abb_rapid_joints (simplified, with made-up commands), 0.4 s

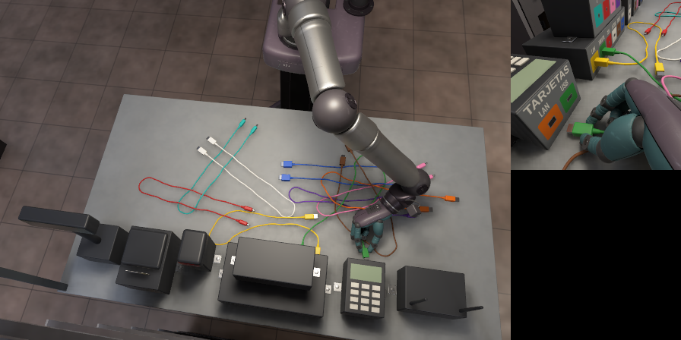R joints -18 88 43 72 66 -88 19, 603 260 813, 71 4 -70, 11 -99 5, 5, tips 18 30 125, 20 56 126, 6 44 72, -10 40 64, -21 39 58. Torso joints 759. Base. Camera 884 68 1950, -38 -13 -91, -17 98 -7
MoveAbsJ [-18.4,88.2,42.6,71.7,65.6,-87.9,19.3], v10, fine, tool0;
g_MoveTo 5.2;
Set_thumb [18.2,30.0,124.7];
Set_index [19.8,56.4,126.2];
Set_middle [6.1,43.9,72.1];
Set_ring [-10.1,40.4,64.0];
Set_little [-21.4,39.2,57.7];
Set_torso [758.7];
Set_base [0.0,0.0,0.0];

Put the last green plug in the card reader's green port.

MoveAbsJ [-17.5,85.4,43.4,74.1,66.7,-89.0,18.4], v50, fine, tool0;
g_MoveTo 0.0;
Set_thumb [17.2,52.3,117.1];
Set_index [19.8,35.2,116.9];
Set_middle [6.1,43.9,68.2];
Set_ring [-10.1,40.3,59.8];
Set_little [-20.6,39.7,54.8];
